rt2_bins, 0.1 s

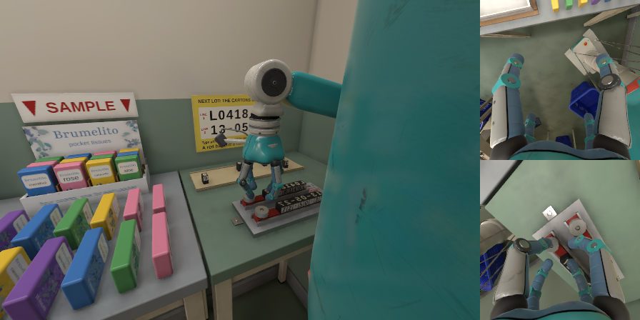R 255 -396 77, 0 1 -100, -47 -88 0, 37, tips 0 -25 123, 25 0 123, 0 25 123, -25 0 123. L 378 179 345, 0 0 -100, 0 -100 0, 126, tips 0 73 123, 73 0 123, 0 -73 123, -73 0 123. Base. Head -60 22. Camera 123 -80 284, 47 -80 -37, -86 -51 0

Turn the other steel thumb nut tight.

0 138 115 147 128 128 140 180 128 128 128 128 128 128 128 128 128 128 128 128 128 128 128 128 128 128 0 128 128 128 128 128 128 128 128 128 128 128 128 128 128 128 128 128
